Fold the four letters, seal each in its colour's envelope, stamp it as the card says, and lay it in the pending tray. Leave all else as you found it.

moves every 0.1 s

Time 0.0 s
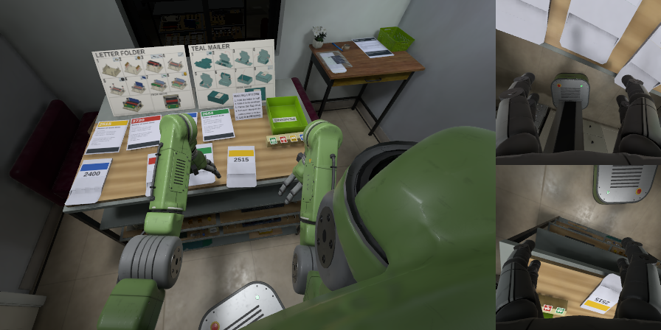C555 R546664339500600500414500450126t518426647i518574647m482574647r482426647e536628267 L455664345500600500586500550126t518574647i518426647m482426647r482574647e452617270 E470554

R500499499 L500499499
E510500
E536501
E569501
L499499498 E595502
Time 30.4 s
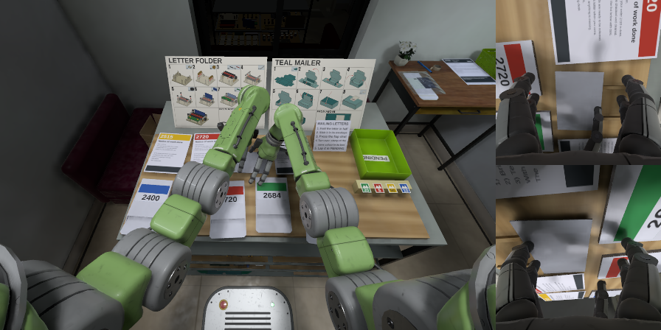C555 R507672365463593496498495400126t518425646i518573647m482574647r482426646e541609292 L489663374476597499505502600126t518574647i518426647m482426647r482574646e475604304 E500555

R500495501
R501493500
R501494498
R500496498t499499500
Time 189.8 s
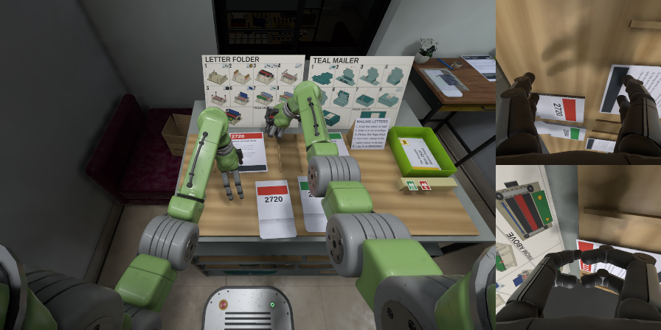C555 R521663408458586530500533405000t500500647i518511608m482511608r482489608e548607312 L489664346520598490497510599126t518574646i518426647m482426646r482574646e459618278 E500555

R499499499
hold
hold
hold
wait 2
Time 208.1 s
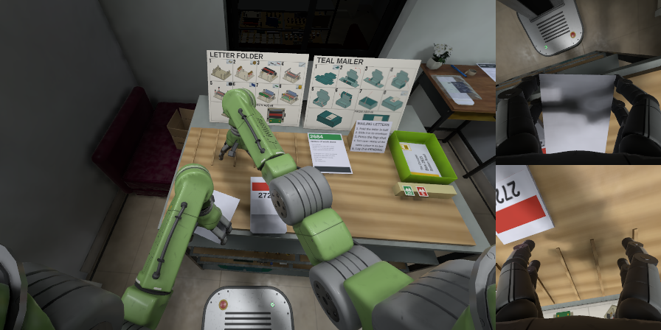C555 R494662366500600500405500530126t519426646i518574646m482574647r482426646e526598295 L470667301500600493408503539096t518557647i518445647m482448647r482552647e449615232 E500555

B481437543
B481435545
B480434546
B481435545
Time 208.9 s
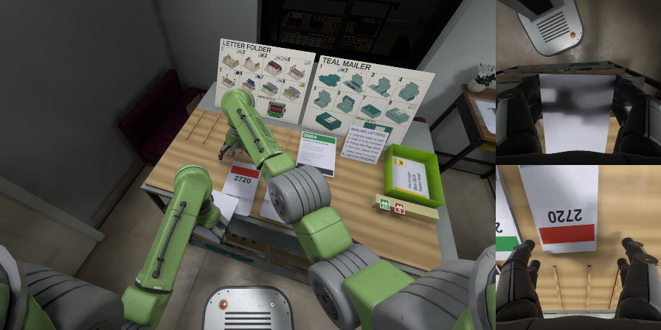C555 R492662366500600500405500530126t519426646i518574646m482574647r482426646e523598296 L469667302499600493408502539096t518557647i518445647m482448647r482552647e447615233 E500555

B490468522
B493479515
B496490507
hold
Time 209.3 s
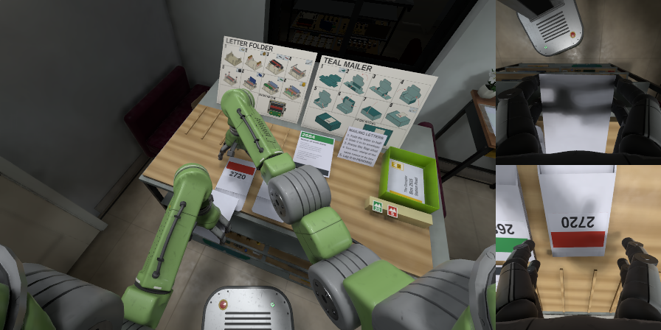C555 R492662366500600500405500530126t519426646i518574646m482574647r482426646e523598296 L468667302499600493408502539096t518557647i518445647m482448647r482552647e446615233 E500555

hold
L499500499
hold
hold
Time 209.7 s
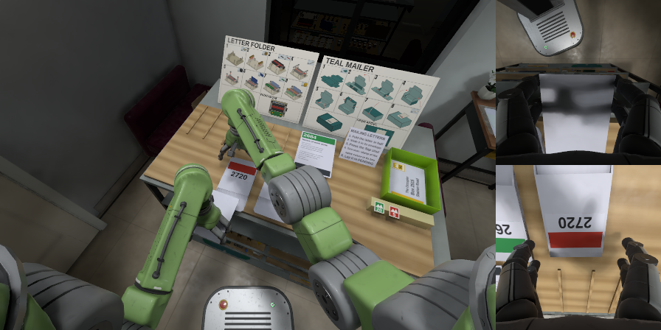C555 R493662366500600500405500530126t519426646i518574646m482574647r482426646e525598295 L470667301500600493408503539096t518557647i518445647m482448647r482552647e449615232 E500555

hold
hold
hold
hold
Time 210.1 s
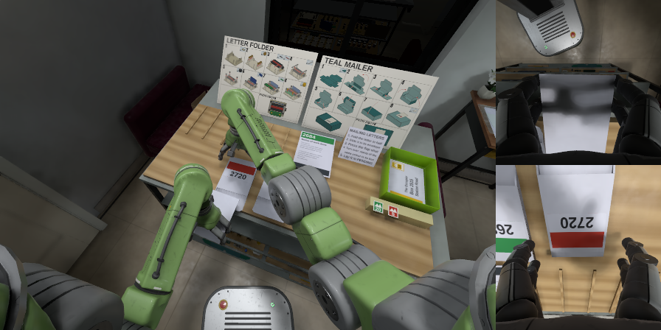C555 R493662366500600500405500530126t519426646i518574646m482574647r482426646e524598296 L469667301500600493408502539096t518557647i518445647m482448647r482552647e447615233 E500555

hold
R501505499 L501501500499500501500
R502512498e500510500 L502503501498500503500
R502517498500501500500e501517499 L503505503496500505500e502500507
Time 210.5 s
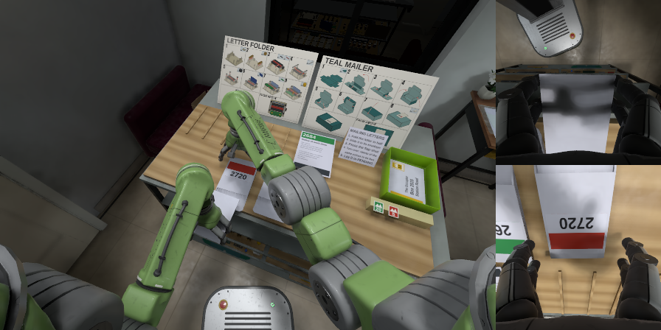C555 R493664366500600500405500530126t519426646i518574646m482574647r482426646e525599296 L469668302498600491408501539096t518557647i518445647m482448647r482552647e448615234 E500555

R502518499e500511500 L503506505495500505500e506504519
R501515499 L503507506494500506500e507504521
R501512499e500501500 L503508505494500506500e507503521
R501508499 L503507504495500506500e507501519
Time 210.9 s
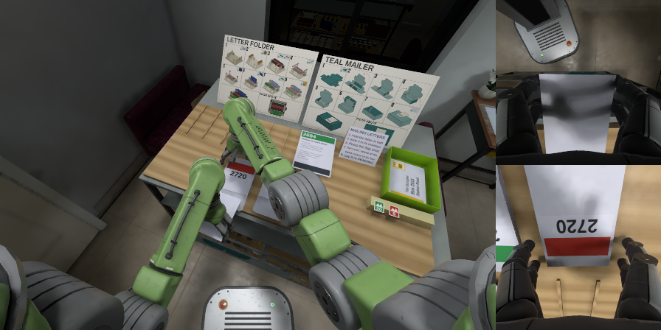C555 R493669366500600499405500531126t519426646i518574646m482574647r482426646e525601296 L470670304491598484408498539096t518557647i518445647m482448647r482552647e451615242 E500555

R501508499e500500501 L503507504495500506500e507501519
R501508498 L502506503496500505500e507501516
R500506499e500500501 L502503503497500503500e505501512
R500504499
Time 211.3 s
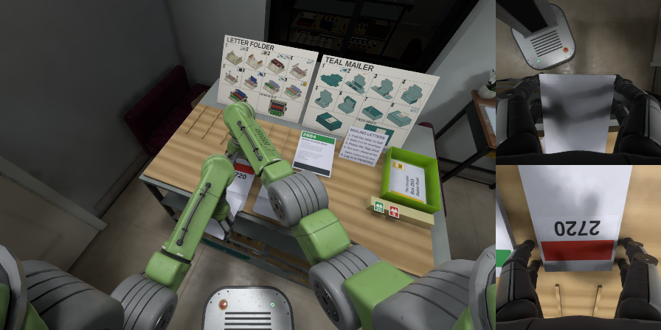C555 R493673366500600500405500531126t519426646i518574646m482574646r482426646e525602296 L471673305483596477408493539096t518557647i518445647m482448647r482552647e453616248 E500555

L501500500500500501500
hold
hold
hold
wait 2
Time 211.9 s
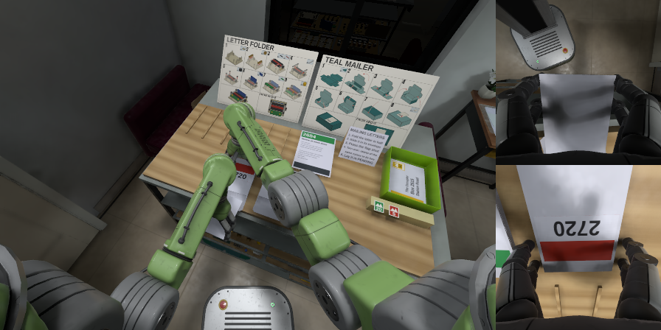C555 R493673366500600500405500531126t519426646i518574646m482574646r482426646e525602296 L471673306482596477408493539096t518557647i518445647m482448647r482552647e453616249 E500555

L499500499
Rr500501501
Ri500499501
hold
hold
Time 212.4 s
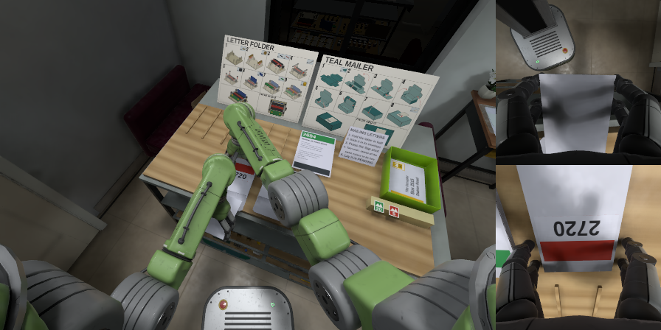C555 R493673366500600500405500531126t519426646i518574647m482574646r482426647e525602296 L470673306482596477408493539096t518557647i518445647m482448647r482552647e453616249 E500555

Rt500506500i500495500m500494500r500506500 L501501501499500500500
L502503503
Rt500505500 L502504503499500501500
Rt500504500i500495500m500495500r500504500 L502504503
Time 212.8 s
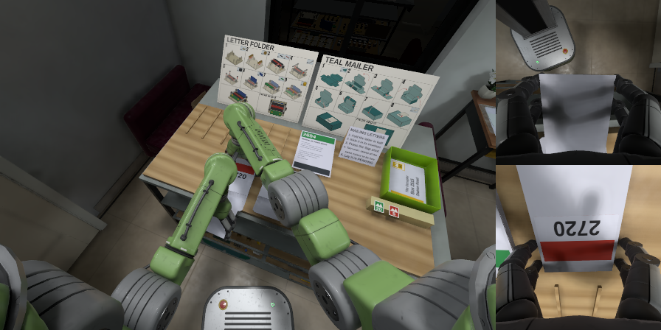C555 R493673366500600500405500531123t519431646i518570646m482569646r482430647e525602296 L471675307482595475408492539096t518557647i518445647m482448647r482552647e454616250 E500555

Ri500495500m500494500r500505500 L502504504
Rt500503500i500494500m500494500r500505500 L502503505
Rt500499500i500494500m500498500r500505500 L503501506
Ri500494501m500499501r500501501 L504501506500499500500
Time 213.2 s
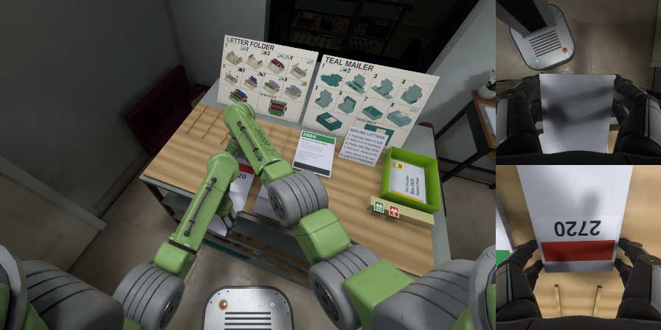C555 R493673366500600500405500531118t519432646i518566646m482567646r482433646e525602296 L472676310482595475408492539096t518557647i518445647m482448647r482552647e455617253 E500555

Rt500500501i500497501m500496501r500503501 L504501507
Rt500505501i500492502m500490502r500509502 L504501507501498499500
Rt500509502i500486503m500484503r500515503 L505501507502497499500
R501501498500500500500t500512502i500482503m500481503r500519503 L506502506503497499500
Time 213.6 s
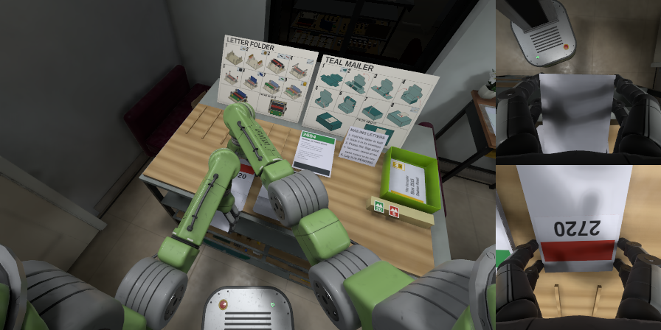C555 R493673366500600500405500531116t519433647i518565646m482565646r482433646e525602296 L473676312483596476407493537096t518557647i518445647m482448647r482552648e456618256 E500555

Rt500510502i500482503 L507503505503496499500
L508503505504495499500
L506503504505497499500
Rt500510502 L503503502505499498500
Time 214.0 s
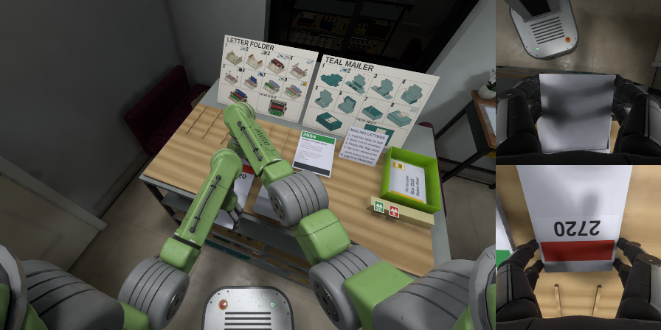C555 R493673366500600500405500531115t519433647i518565646m482565646r482434646e525602296 L476678315486597480405492531096t518557647i518445647m482448647r482552648e456619256 E500555

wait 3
Lt500495501i500507501m500504500r500496500
Lt500498500i500502500m500501500r500499500
Lt500501500i500499500m500499500r500501500
Lt500501500i500499500m500499500r500501500
Lt500502500i500498500m500498500r500502500
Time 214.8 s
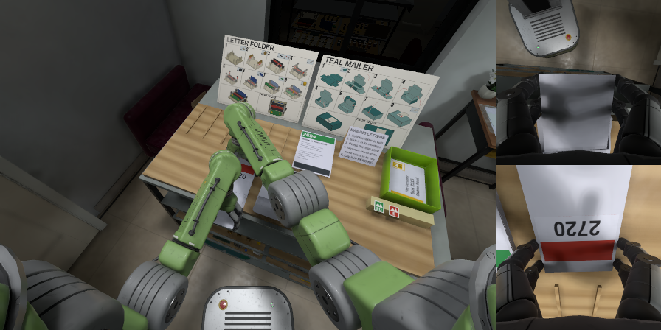C555 R493673366500600500405500531115t519433647i518565646m482565646r482434646e525602296 L476678315487598482405493531099t518559647i518443647m482446647r482554647e456621255 E500555

Lt500502500i500498500m500498500r500502500
Lt500505499i500494500m500493500r500506500
Lt500508500i500490500m500488500r500511500
Li500492500r500510500
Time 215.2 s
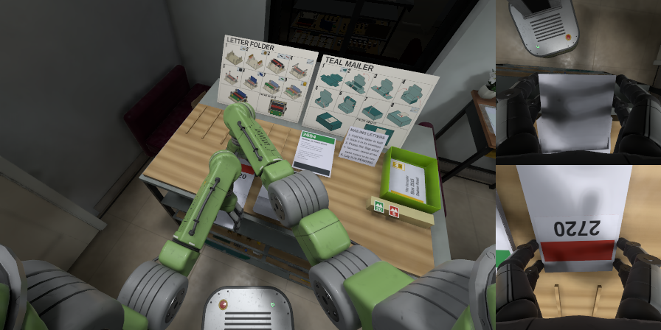C555 R493673366500600500405500531115t519433647i518565646m482565646r482434646e525602296 L476678315487598482405493531110t518564647i518438647m482440647r482560648e456621255 E500555

Lt500503500r500507499
hold
hold
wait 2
L499495493t500502500i500498500m500497500r500503500
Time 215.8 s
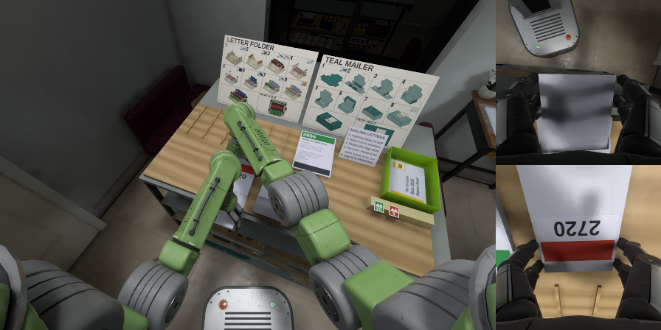C555 R493673366500600500405500531115t519433647i518565646m482565646r482434646e525602296 L476678315487598482405493531118t518567647i518433647m482434647r482567647e456621255 E500555

L497489485500499500500t500507500i500493500m500492500r500507500
L494484477502497500500r500507500
L492482472504494500500
L489483469506491500500i500499500
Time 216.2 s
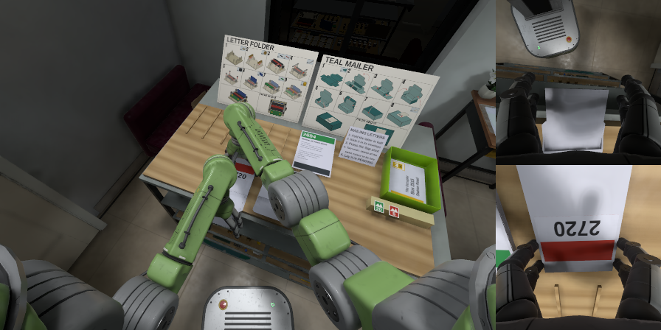C555 R493673366500600500405500531115t519433647i518565646m482565646r482434646e525602296 L474673307488598485404492527126t518574647i518426647m482426647r482574646e452618245 E500555

L486485471506488500500
L480489478506489500500
L473494488504492500500
L468501498502496500500
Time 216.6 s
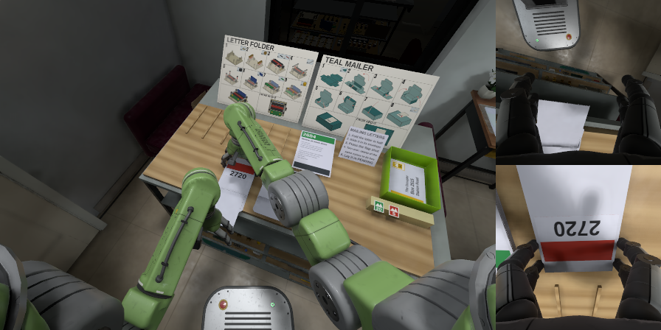C555 R493673366500600500405500531115t519433647i518565646m482565646r482434646e525602296 L466668299490599492401491512126t518574647i518426647m482426647r482574647e447616231 E500555

L468506504
L474508507
L483509507
L493506507
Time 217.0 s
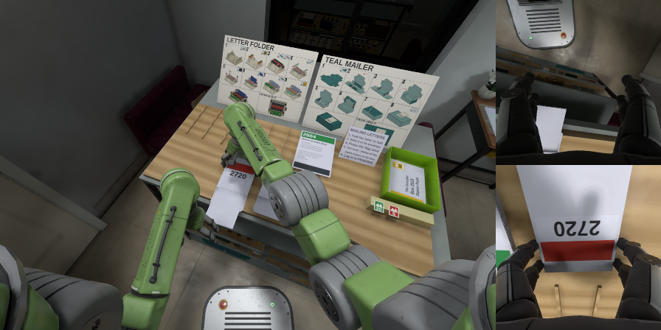C555 R493673366500600500405500531115t519433647i518565646m482565646r482434646e525602296 L456671301491599492401492511126t518574647i518426647m482426647r482574647e449619231 E500555

L500502508
L505499513500499500500
L508499518500498500500
L509499520500497500500
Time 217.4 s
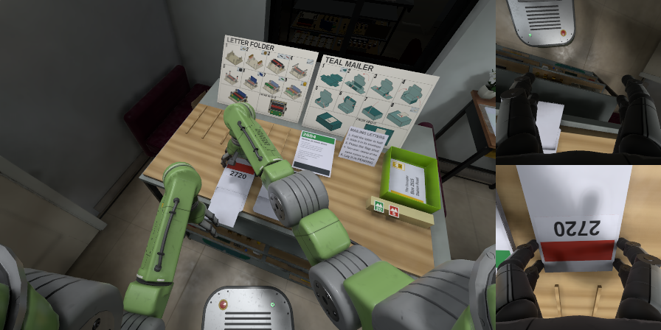C555 R493673366500600500405500531115t519433647i518565646m482565646r482434646e525602296 L456672306491599492401492510126t518574647i518426647m482426647r482574647e449619236 E500555

L509500520501497500500
L508499520501497500500
L508499519501497500500
L506499514500497500500
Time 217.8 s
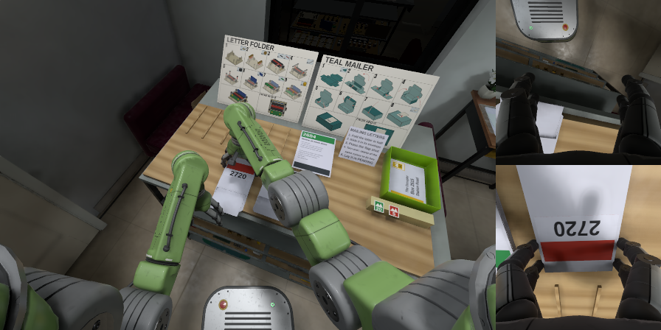C555 R493673366500600500405500531115t519433647i518565646m482565646r482434646e525602296 L459672314491599491401491506126t518574647i518426647m482426647r482574647e451619245 E500555

L504499507
L502495502
L501491501501500500500
L503492505501498500500
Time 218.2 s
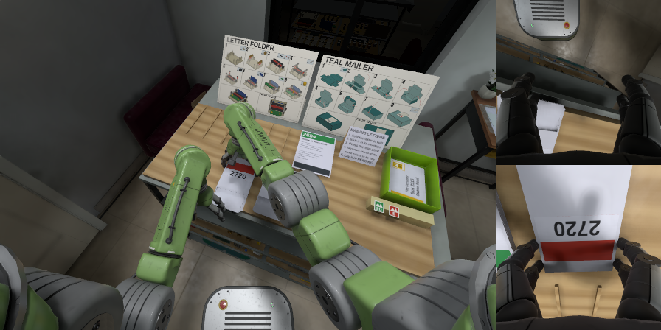C555 R493673366500600500405500531115t519433647i518565646m482565646r482434646e525602296 L460670317491599491400491503126t518574647i518426647m482426647r482574647e451618247 E500555

L505497510500497500500
L504503508500497500500
L502506503
L501505500500499500500
